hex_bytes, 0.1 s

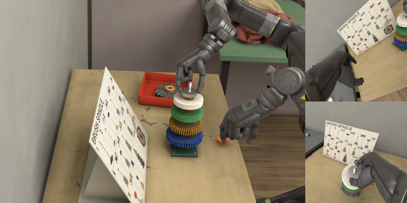R 164 799 1418, 3 87 -50, -100 0 -5, 28, tips 15 17 124, 14 76 125, 7 45 63, -10 43 56, -22 42 51. L 274 785 1128, 0 100 1, 100 0 5, 36, tips 15 -12 124, 15 -81 125, 6 -44 74, -10 -40 66, -22 -39 59. Base. Camera 1027, 3 51 86, 100 -6 0

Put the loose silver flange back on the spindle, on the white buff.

7F77FB813800800800DC0800800800800800800800800800800800800800800800800800800800800800A1B800800800800800800800800800800800800800800800800800800
